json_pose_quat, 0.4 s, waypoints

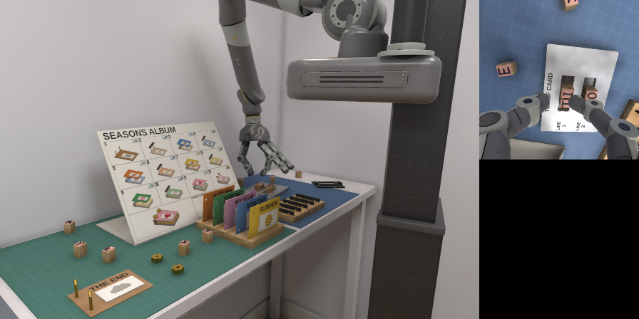R 423 -282 881, -9 -3 -100, -100 -3 9, 25, tips 0 -25 176, 30 123 158, 0 23 178, -30 123 158. Base. Camera -97 837 1176, 46 -87 -20, -88 -47 1
{"arm": {"position": [0.423, -0.282, 0.881], "rotation": [0.041, 0.717, -0.695, -0.024], "gripper": 0.025, "thumb": [0.000, -0.025, 0.176], "index": [0.030, 0.123, 0.158], "middle": [0.000, 0.023, 0.178], "ring": [-0.030, 0.123, 0.158]}, "base": [0.000, 0.000, 0.000]}

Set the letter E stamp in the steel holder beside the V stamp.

{"arm": {"position": [0.505, -0.310, 0.869], "rotation": [0.069, 0.837, -0.539, 0.061], "thumb": [0.000, -0.026, 0.176], "index": [0.030, 0.124, 0.158], "ring": [-0.030, 0.124, 0.158]}}
